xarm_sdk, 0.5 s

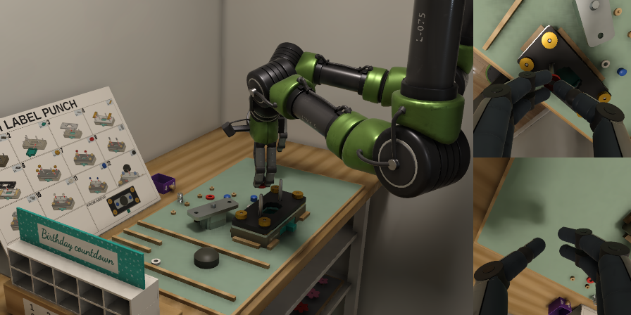R 524 -231 111, 0 1 -100, -65 76 0, 15, tips 0 -17 145, 12 15 146, -12 16 146. L 415 34 139, 0 0 -100, 64 -77 0, 2, tips 0 10 145, 12 -9 146, -12 -9 146. Base. Camera -111 1019 630, 48 -80 -37, -85 -52 2
right.set_servo_cartesian([524.4, -231.4, 111.4, 179.9, 0.4, -139.6])
right.set_gripper_position(101)
right.move_thumb(0.0, -16.7, 145.4)
right.move_index(11.5, 15.4, 146.3)
right.move_middle(-11.5, 15.5, 146.5)
left.set_servo_cartesian([415.4, 33.7, 139.0, -180.0, 0.1, 39.7])
left.set_gripper_position(13)
left.move_thumb(0.0, 10.2, 144.5)
left.move_index(11.5, -8.9, 146.3)
left.move_middle(-11.5, -8.8, 146.4)
base.move(0.0, 0.0, 0.0)

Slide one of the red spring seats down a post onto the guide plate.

right.set_servo_cartesian([524.4, -231.3, 111.4, 179.9, 0.3, -139.6])
right.set_gripper_position(105)
right.move_thumb(0.0, -16.9, 145.5)
right.move_index(11.5, 15.7, 146.4)
right.move_middle(-11.5, 15.9, 146.6)
left.set_servo_cartesian([414.7, 34.7, 102.6, -180.1, 0.2, 39.7])
left.set_gripper_position(0)
left.move_thumb(0.0, 3.3, 141.8)
left.move_index(11.5, -2.9, 143.7)
left.move_middle(-11.5, -2.9, 143.9)
base.move(-0.1, 0.0, 0.0)
